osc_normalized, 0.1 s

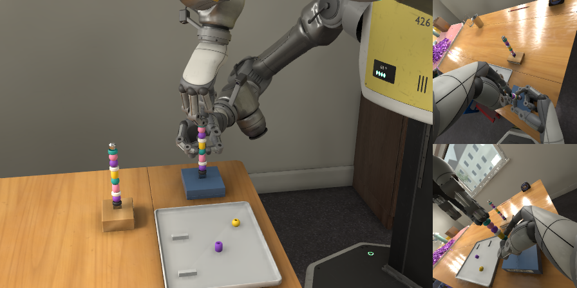R 549 -141 84, 42 87 -28, 90 -43 0, 4, tips 17 36 122, 19 64 124, 7 49 67, -11 46 60. L 547 -143 167, -23 -13 -96, -84 -48 26, 5, tips 17 -40 135, 26 -61 136, 6 -61 135, -11 -47 60. Base. Camera 1131 807 617, -50 -76 -42, -84 55 0

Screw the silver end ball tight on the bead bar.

[0.000, 0.000, 0.000, 0.000, 0.000, 0.000, 1.00, 0.000, 0.000, 0.000, 0.000, 0.000, 0.000, 0.000, 0.000, 0.000, 0.000, 0.000, 0.000, 0.003, 0.000, 0.001, -0.003, 0.008, -0.354, 1.00, 0.000, 0.000, 0.000, 0.000, 0.000, 0.000, 0.000, 0.000, 0.000, 0.000, 0.000, 0.000, 0.000, 0.000, 0.000]
